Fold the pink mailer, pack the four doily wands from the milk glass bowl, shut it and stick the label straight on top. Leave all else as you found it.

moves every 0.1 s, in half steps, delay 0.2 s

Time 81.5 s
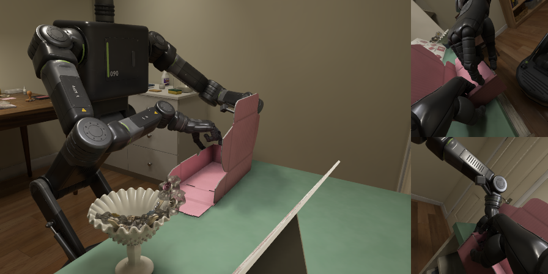C517 R505590519545589512585454523024t516522624i514577625m507544569r490541562l478540556e425563437 L522603516500600500552500586009t515463623i520439625m504439624r488440620l473440609e505556603

R465438505499500503500t500494501i500503501m500500502r500499505l500500504e516476488 L496488498t500518501i501472498m501479500r500486501l500484499
R461440486499498505500e511466472 L496474498i501483498m501482500r500488500l500489499
R462454464496496509500m500500502r500499503l501499502 L496462498i501502501
R474474469m500500504r500500501l501500501 L497472499i500510503m500500501
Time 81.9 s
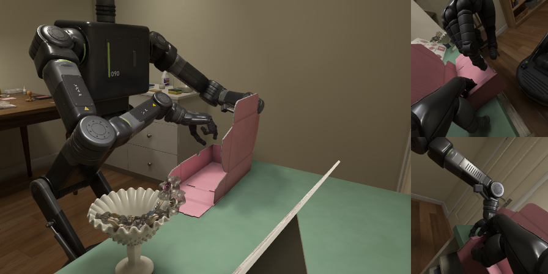C517 R501583520542590511587456523017t515525623i515570624m507544569r490541562l478539557e427561437 L523603516500600500552500586060t515488624i521408624m504419625r488419622l472415609e505556604

L499486498m500504501
R497500499501500502500 Li500505501
hold
hold
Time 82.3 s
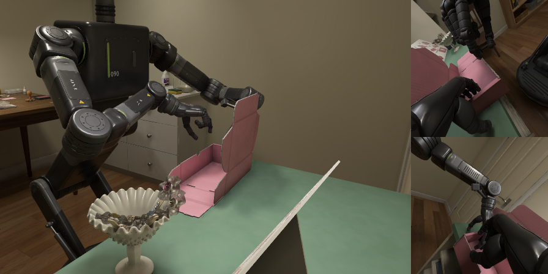C517 R496577515539592510588460525025t515519624i515574625m507544574r490540566l479539560e426556431 L523598515500600500552500586069t515494625i521410625m504410626r488412621l472411609e506555604

R497498499
R492496491 L497492499
R476484461497498507500 L497470499
R458472427495494515500 L497444499
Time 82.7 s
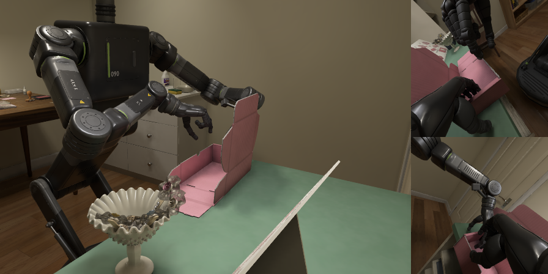C517 R496577515538592511588460525025t515519624i515574625m507544574r490540566l479539560e426556431 L523598515500600500552500586067t515494625i521413625m504412626r488412621l472411609e507555604

R447464404494492518500e444424415 L496426498
R444468399495494519500e430416414 L491424493
R446474399496494516500e417418424 L482440483500496500500
R451478399495494515500e406420433 L474462469500492500500
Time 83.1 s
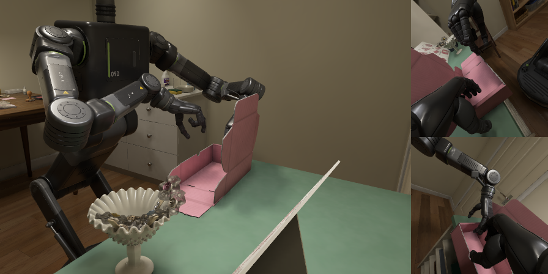C517 R488573502530595509590469529025t515519624i515574625m507544574r490540566l479539560e420548421 L523588515500600500552500586067t515494625i521413625m504412626r488412621l472411609e508552604

R453488395497494514500 L464482456500490500500
R457492393496494512500 L461490451500490500500
R458496392497494511500 L460494454500490500500
R460498391496494509500 L465496461500490500500
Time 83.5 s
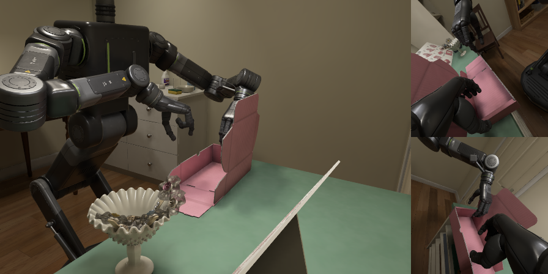C517 R479570482520598507592478533025t515519624i515574625m507544574r490540566l479539560e402533408 L518581509500600500547500588067t515494625i521413625m504412626r488412621l472411609e510551601

R460500391498494508500 L478496476
R460500391496494509500
R460500391496494509500
R465498402496494509500 L499498503498500501500
